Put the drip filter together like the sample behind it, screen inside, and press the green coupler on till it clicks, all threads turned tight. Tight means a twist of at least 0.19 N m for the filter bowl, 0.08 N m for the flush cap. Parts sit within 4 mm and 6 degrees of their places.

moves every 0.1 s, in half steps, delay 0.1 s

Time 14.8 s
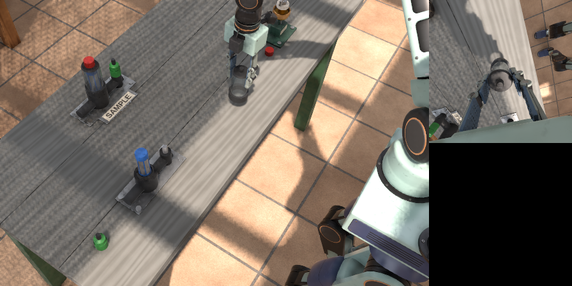C555 R527734471500600500582500443048e598618449

R428442419500420500500e472496488
R427440418500420500500e468500488
R428440419498418499500
R428442419497418501500
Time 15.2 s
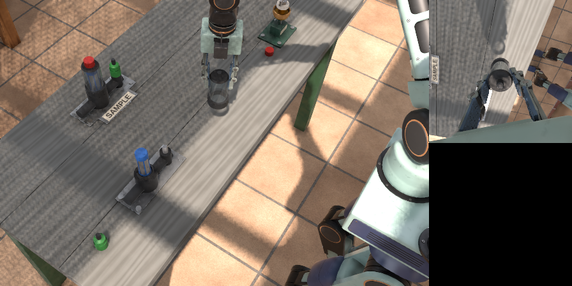C555 R511721453501600501600499501048e592617446

R425442417499418502500
R424446415500416500500
R423454412500414500500
R423460412500416500500e430530481
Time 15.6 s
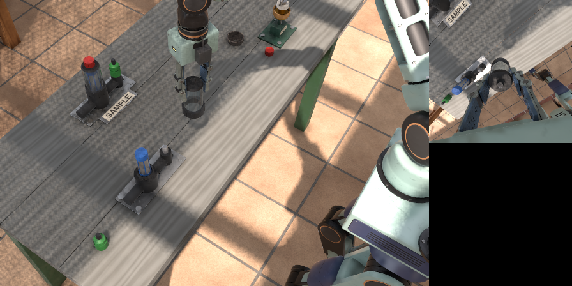C555 R495708435501600500579499561048e581619443

R420468409499414502500
R418478408499412502500
R422490414500418500500
R430498420500426500500
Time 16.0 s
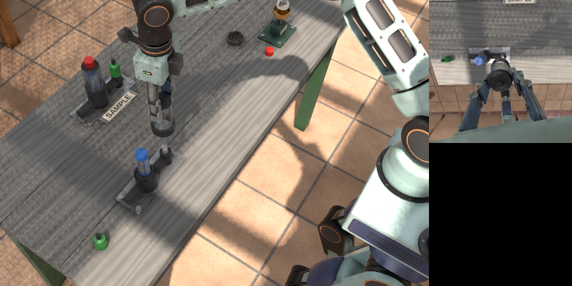C555 R477702415501600500526500597048e564626437

R447504440499446502500
R468504464499466502500
R487502486499484502500
hold
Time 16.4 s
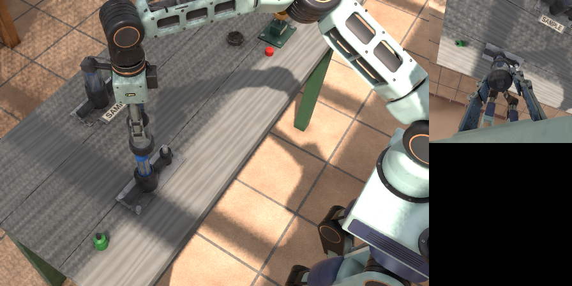C555 R467703404501600500490500599048e552632428

hold
hold
R500508500
R497520501
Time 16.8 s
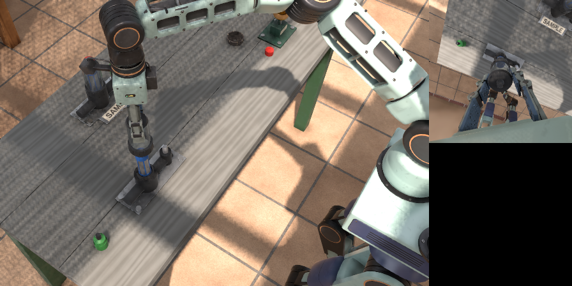C555 R467703404500600500490500599048e551632428

R497540501e493522510
R497554501498500499500
R497562501
R500564500
